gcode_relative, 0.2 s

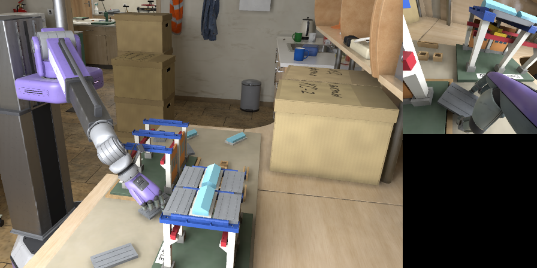R 664 -395 31, 5 37 -93, 92 -39 -10, 28, tips 15 13 122, 16 79 123, 7 33 70, -8 29 64, -17 31 56. Base. Camera 1066 -1262 673, -26 89 -38, 96 29 2

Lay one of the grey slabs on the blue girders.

G91 G1 X-0.1 Y0.3 Z2.7 A0.0 B0.0 C0.0 S12.7
